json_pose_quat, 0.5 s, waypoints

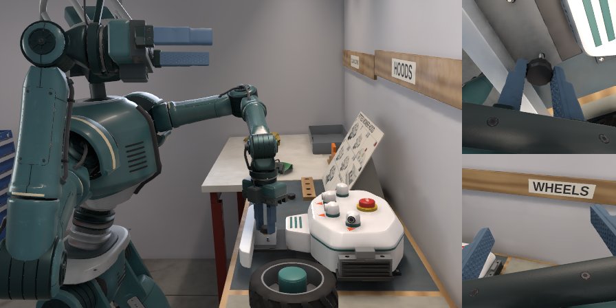R 374 -398 545, 97 22 -7, 23 -94 25, 110. L 419 8 96, -1 0 -100, 78 -63 -1, 28. Base. Camera 499 -1030 550, -14 96 -24, 99 13 -7
{"right": {"position": [0.374, -0.398, 0.545], "rotation": [0.012, 0.711, 0.172, 0.682], "gripper": 0.110}, "left": {"position": [0.419, 0.008, 0.096], "rotation": [0.002, -0.902, -0.431, 0.007], "gripper": 0.028}, "base": [0.000, 0.000, 0.000]}

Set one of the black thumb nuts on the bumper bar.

{"left": {"position": [0.423, 0.012, 0.080], "rotation": [0.003, -0.930, -0.367, 0.007], "gripper": 0.000}}
